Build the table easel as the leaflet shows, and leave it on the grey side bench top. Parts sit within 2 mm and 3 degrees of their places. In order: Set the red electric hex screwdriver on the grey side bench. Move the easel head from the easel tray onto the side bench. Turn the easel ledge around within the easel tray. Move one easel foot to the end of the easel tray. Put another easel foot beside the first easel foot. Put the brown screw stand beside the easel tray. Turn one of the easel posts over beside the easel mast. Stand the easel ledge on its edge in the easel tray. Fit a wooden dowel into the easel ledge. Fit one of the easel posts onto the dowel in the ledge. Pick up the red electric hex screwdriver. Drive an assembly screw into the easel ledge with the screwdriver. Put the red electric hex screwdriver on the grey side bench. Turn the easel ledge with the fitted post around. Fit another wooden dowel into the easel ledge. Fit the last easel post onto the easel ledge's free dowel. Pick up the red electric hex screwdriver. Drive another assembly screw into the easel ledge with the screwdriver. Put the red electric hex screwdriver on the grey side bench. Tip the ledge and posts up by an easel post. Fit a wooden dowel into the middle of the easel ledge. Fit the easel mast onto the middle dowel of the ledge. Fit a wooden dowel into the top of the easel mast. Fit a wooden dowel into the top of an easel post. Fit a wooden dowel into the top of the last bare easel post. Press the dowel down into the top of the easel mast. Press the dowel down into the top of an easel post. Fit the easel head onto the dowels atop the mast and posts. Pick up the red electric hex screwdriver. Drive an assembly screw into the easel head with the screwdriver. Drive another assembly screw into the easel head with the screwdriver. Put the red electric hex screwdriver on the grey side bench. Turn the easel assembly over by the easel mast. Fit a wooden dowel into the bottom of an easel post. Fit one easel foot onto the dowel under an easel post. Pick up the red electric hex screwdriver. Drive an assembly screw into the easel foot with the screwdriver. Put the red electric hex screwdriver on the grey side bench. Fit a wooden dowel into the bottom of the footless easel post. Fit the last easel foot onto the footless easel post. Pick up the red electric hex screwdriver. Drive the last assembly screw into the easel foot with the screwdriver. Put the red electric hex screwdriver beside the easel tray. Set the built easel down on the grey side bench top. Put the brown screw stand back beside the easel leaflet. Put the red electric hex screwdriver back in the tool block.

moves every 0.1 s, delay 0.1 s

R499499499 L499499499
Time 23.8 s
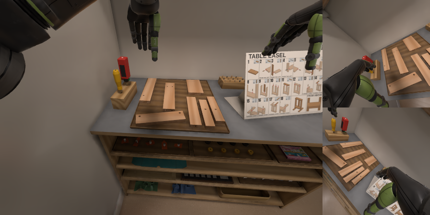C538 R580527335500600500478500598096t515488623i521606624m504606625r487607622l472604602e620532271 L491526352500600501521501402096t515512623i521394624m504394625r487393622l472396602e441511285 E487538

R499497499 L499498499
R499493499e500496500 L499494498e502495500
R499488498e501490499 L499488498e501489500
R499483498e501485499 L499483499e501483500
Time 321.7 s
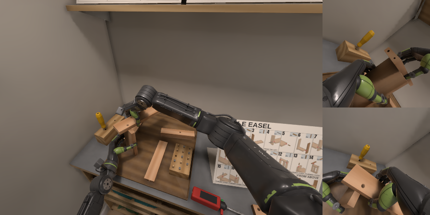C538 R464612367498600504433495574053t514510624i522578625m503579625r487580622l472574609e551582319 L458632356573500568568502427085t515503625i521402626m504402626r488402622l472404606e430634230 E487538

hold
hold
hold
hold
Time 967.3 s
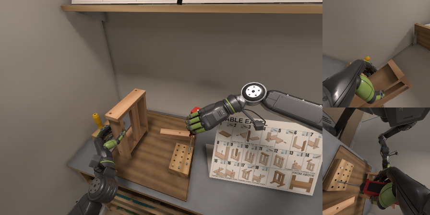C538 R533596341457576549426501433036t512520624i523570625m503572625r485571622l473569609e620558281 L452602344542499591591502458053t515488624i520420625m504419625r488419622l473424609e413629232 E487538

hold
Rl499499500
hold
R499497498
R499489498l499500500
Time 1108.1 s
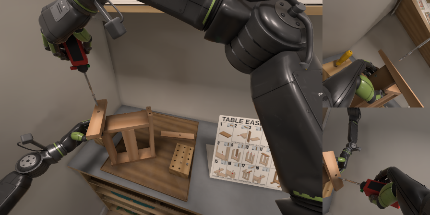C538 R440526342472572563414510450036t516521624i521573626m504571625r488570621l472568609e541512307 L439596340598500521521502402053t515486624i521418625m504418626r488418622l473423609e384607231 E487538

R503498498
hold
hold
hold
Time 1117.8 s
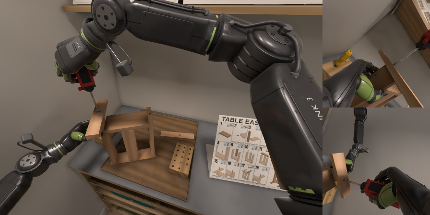C538 R439543341469571563415508448035t514520624i521570625m503570625r486570621l471569610e546519313 L439596340598500520520502402053t515486624i521418625m504417626r487417622l473423609e384607232 E487538

hold
hold
hold
R502508502
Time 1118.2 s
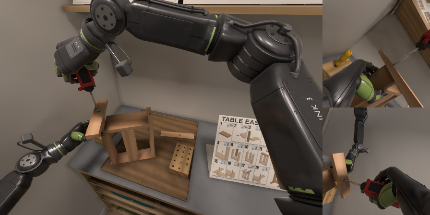C538 R439543341469571563415508448035t513520624i521570625m503570624r486570621l471569610e546519313 L439596340598500520520502402053t515486624i521418625m504417626r487417622l473423609e384607232 E487538

Rt516560462r500493499l501498499
hold
Rl501496499
hold
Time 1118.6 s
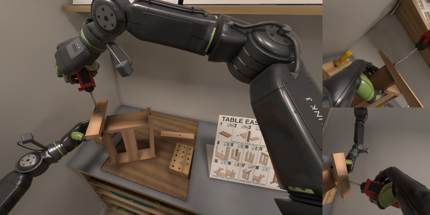C538 R439543341468572562415508448035t513520624i521570625m503570625r486571621l471569609e546519313 L439596340598500520520502402053t515486624i521418625m504417626r487417622l473423609e384607232 E487538

hold
hold
R502506501
R502507501
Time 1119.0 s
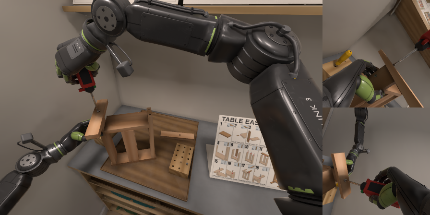C538 R439544341469572562415508448035t514520625i521570625m503570625r486571621l471569609e547519313 L439596340598500520520502402053t515486624i521418625m504417626r487417622l473423609e384607232 E487538

hold
R501507501
R501507501
hold
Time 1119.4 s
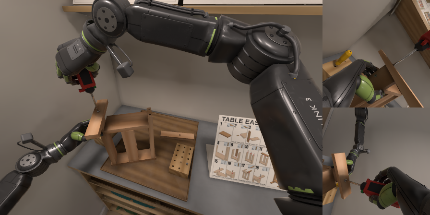C538 R439544341468572562415508448035t514520625i522570625m503570625r485571621l471569609e547519313 L439596340598500519519502402053t515486624i521418625m504417626r487417622l473423609e384607232 E487538

R502507501
R502508501
hold
hold
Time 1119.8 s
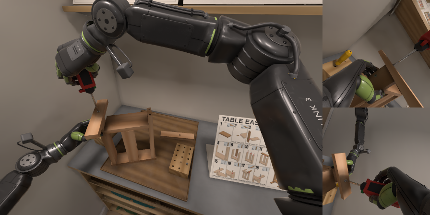C538 R439544341468571562415508447035t514520624i522570625m503570625r485571622l471569609e547519313 L439596340598500519519501402053t515486624i521418625m504417626r487417622l473423609e384607232 E487538

hold
R502508502
hold
Rt516561461i499473490m500486496r501491498
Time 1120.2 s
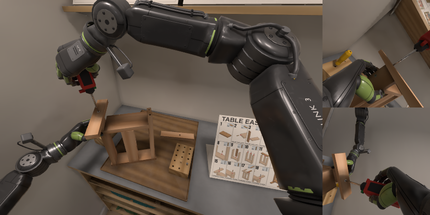C538 R439545341468572562415508447036t513519624i522569625m503570624r485571622l471569609e547520313 L439596340598500519519501402053t515486624i521418625m504417626r487417622l473423609e384607232 E487538

hold
R502508503
Rt516561462i497475492l501496500
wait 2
R502505502
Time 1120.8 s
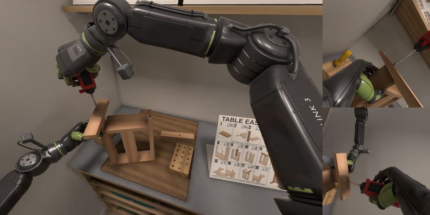C538 R439545341468572562415508447035t513519624i523569625m503570624r485571622l471569609e547520313 L439596340598500519519501402053t514486624i521418625m504417626r487417622l473423609e384607233 E487538

R502502502
R502502502
Ri497474491r502491498l501497500
R503502501500501499500 Lt505449479i500531493
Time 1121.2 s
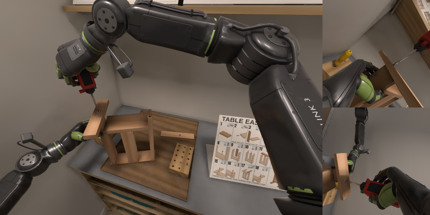C538 R439544341468572562416508447036t514519625i523569625m503570624r485571622l472568609e547520313 L439596340598500519519501402053t514486624i521418625m504417626r487417622l473423609e384607232 E487538

R503502502500498499500
R503502503499497500500
R503503502499497500500t514561461i497473491l500499499
R502503501500498499500
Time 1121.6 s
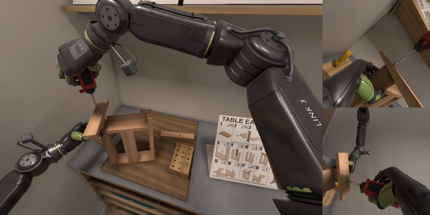C538 R440544341464572559420508441035t517520625i523570625m503570625r486570622l472568609e547523315 L439596340598500519519501402053t514486624i522418626m504417626r487417622l473423609e384607232 E487538

Ri497471489r501491497l501499500
Rt512560462m501486496l501497500
Lt506449479m501519494
hold
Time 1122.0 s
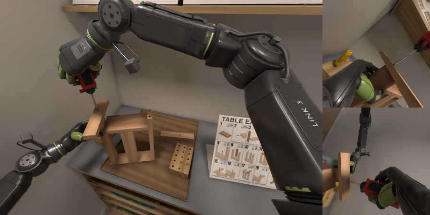C538 R440544341463572558422509438035t517520624i520570625m502570625r486569621l472567609e546523315 L439596340598500519519501402053t514486624i522418626m504417626r487417622l473423609e384607232 E487538

R501500500t512560462r501492498l502499500
R501498500499501501500
R501497500499499501500
R502498500500498501500t511560462l501497499
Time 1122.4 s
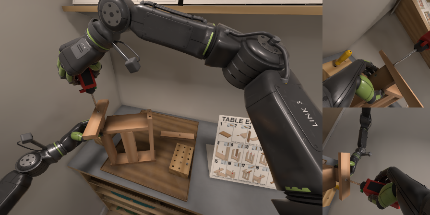C538 R440544341462573557423509437035t518520624i520571625m503570625r487569621l472568609e546524315 L439596339598500519519501402053t515486624i522418626m504418626r488417622l473423609e384607232 E487538

R501498499500498501500
R501498499500499501500
hold
Rt508559463i500469489r501492498l501499500
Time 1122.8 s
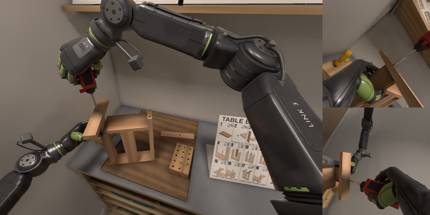C538 R440544341459573555426510433035t519521624i520571625m502570625r487569621l473567609e546525315 L439596339598500519519501402053t515486624i522418626m504418626r488417622l473423609e384607232 E487538

hold
hold
R502498499499498501500t507556466i498470489l500497500
R503496500499494501500t506553471i497472491m501487496
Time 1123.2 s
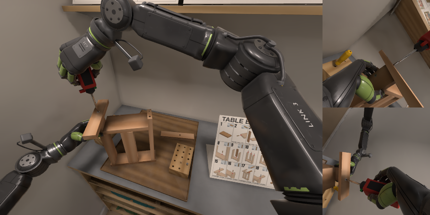C538 R440544341458573554427509432035t520521624i523572626m503571626r487569622l473567609e546526316 L439596339598500519519502402053t515486624i522418626m504418626r488417622l473423609e384607232 E487538

R502493500500495501500t505550475i497474492m501488496r501493498l500498500
R501490499500497501500t503547477i498474492m501489496l500500499
R501485497t502545479i499475492
R502484497t501544480l500499500
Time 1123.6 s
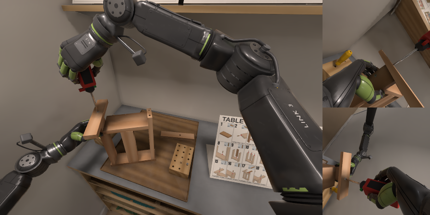C538 R440541341454573551432509427034t523523624i522574626m503571626r487568621l473567608e544527315 L439596339598500520520502402053t515486624i522418626m504418625r488417622l473423609e384607231 E487538

R503489499t499542481
R502493500e498496498
Rt498541482m501489496l499500500e498496498
hold
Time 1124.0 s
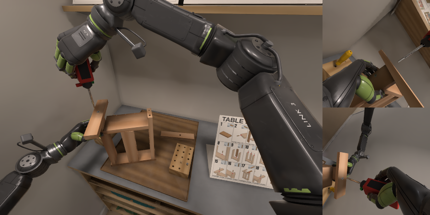C538 R440538342454573551431508428034t522523623i521574626m503571626r487568621l473566609e544525315 L439596339598500520520502402053t515486624i522418626m504418625r488417622l473423609e384607231 E487538

R502498498t497540483i499475493
hold
Rt496540483
hold
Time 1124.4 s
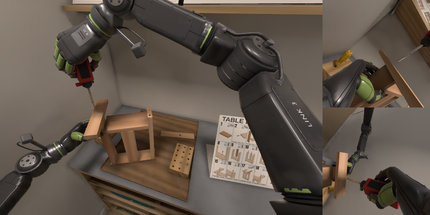C538 R440538342454573552431508428035t521523624i521574626m503571626r487568622l472567609e544525315 L439596339598500520520502402053t515486624i522418626m504418625r488417622l473423609e384607231 E487538

R503496498t495540483l501500500
R505490497 Lt506448479i498531493m500518495r501509499
R509483495499499499500
R519485492498498498500
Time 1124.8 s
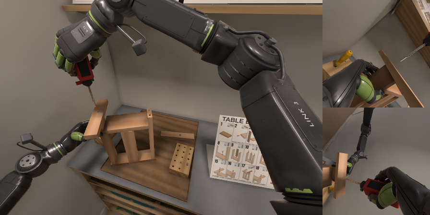C538 R442534341455573551432508427035t519522624i521574626m503572626r487569622l473568609e544523314 L439596339598500520520502402053t515486624i521418625m504418625r488417622l473423609e384607231 E487538

R530491487498498496500t495540483i499476493r501493498l501498500
R541494484497498495500e529495499
R547494481496498494500e533496498
R549495480495497493500e533498497
